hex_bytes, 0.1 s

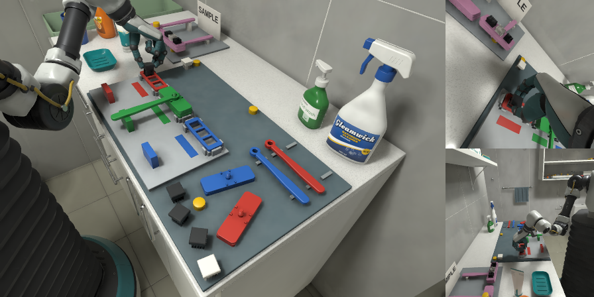R -200 411 743, -4 98 -18, 83 13 54, 23, tips 15 28 124, 23 66 126, 7 66 125, -10 42 56, -22 42 51. Base. Camera 485, 3 71 70, 100 -4 0

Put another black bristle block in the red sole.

7FF7F881C7BF833802EAF800800800800800800800800800800800800800800800800800800
